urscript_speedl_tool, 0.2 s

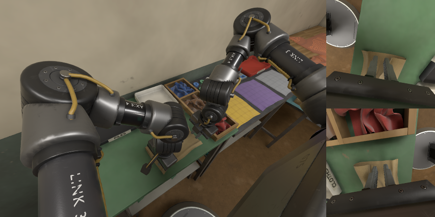R 178 578 374, -10 99 14, 61 17 -77, 17. L 7 577 245, -10 99 13, -62 -17 77, 17. Base. Camera 615, 3 74 67, 100 -5 0

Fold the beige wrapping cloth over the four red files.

speedl(in_tool([-0.002, 0.028, -0.036, -0.32, 0.00, -0.01]), a=5) # right
rq_move(211) # right
speedl(in_tool([-0.005, -0.032, -0.036, 0.32, 0.01, 0.00]), a=5) # left
rq_move(211) # left
set_base([0.000, 0.000, 0.00])
